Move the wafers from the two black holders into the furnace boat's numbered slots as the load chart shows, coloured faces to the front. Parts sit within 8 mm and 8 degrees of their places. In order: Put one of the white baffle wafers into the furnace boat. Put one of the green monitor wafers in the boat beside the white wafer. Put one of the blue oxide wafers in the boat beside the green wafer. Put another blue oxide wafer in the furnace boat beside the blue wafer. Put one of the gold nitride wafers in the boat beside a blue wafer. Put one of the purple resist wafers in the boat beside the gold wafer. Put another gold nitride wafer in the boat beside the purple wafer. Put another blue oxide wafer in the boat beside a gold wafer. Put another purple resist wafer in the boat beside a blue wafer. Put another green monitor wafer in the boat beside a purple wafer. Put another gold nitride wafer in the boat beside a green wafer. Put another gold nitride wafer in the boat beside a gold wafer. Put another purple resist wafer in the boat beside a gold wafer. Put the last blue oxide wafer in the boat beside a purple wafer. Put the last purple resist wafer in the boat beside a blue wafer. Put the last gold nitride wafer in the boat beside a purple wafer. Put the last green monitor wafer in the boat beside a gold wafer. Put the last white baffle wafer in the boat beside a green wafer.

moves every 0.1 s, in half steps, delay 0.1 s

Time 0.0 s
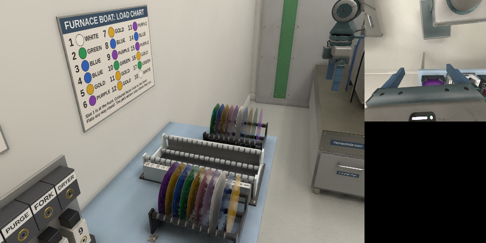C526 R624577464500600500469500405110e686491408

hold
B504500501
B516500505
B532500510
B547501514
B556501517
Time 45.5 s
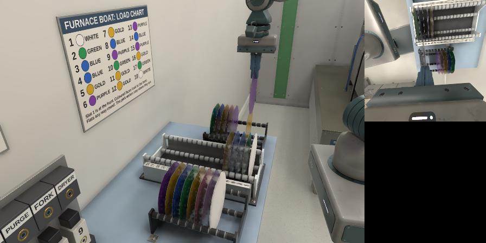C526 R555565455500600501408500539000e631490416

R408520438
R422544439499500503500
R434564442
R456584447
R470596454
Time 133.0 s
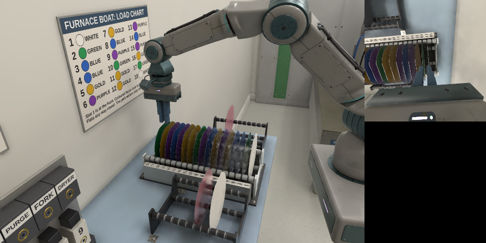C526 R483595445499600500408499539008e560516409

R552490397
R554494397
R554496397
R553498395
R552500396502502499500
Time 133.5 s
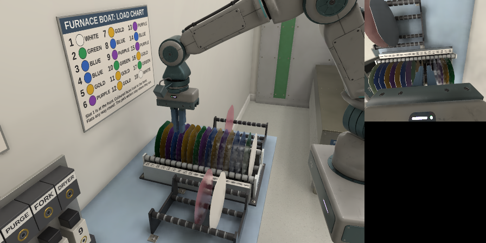C526 R496592419499600500408499539008e576504398

R554500397
R554502397
R552506397
R550512401
R547518409
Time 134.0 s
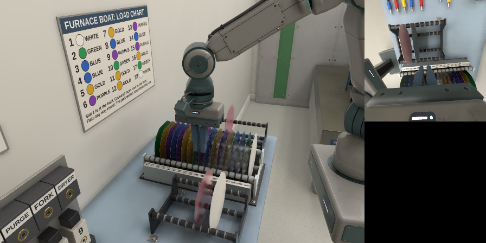C526 R509593392499600501408498539008e589499391

R538522428
R525524449
R513522475
R506516489
hold
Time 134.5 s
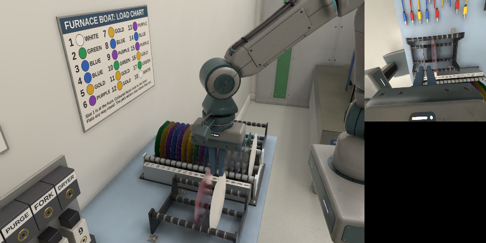C526 R517598376499600501408499539008e593498387

hold
hold
R503522501497500499500
R504542500
R503546501
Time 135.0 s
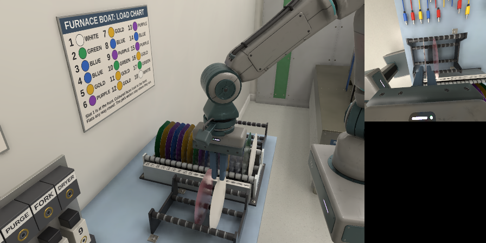C526 R518602376500600500408500539008e592498387

R501532502
R501516502
hold
hold
R500500500500500500492
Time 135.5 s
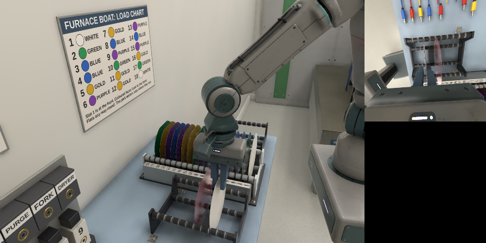C526 R518607376500600500408500539008e589500385

hold
hold
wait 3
R501482502
R502462504499500498500
R504430509
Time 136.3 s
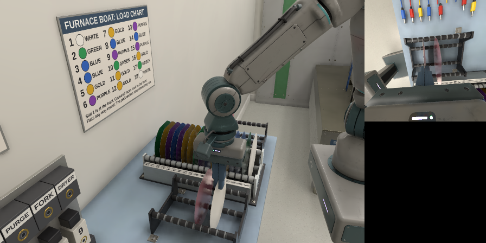C526 R518606376500600500408500539000e590500386

R507410516
R510392522
R512384526
R506382532
R498388540
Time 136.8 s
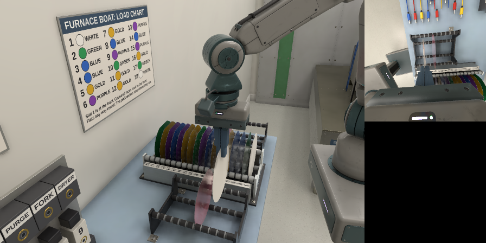C526 R520584380500600500408500539000e600494394

R480400553
R462412566500498500500
R443434578
R431452586
R421472588
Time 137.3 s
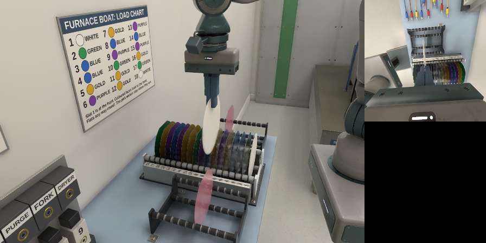C526 R514559395500600500408500539000e600493399

R417484588e413536491
R415494589
R415502589
R416510591501500502500
R419516592
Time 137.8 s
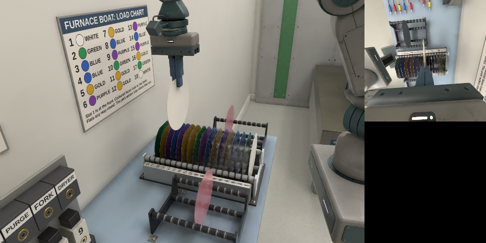C526 R494555417500600500408500539000e578503399

R422526590
R428540589
R444562585
R465580577
R488596560
